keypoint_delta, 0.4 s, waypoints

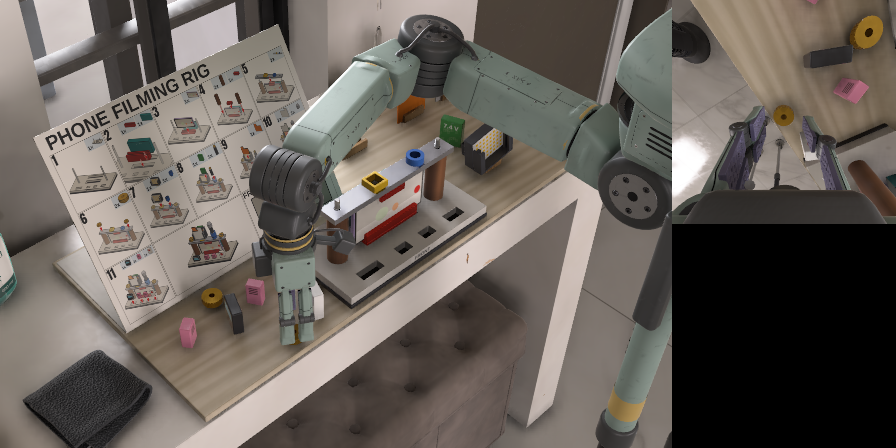R -62 978 878, 0 100 0, -22 0 98, 48. Base. Camera 1039, 0 68 74, 100 0 0

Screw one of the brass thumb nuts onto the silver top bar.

R501528500 B500500500
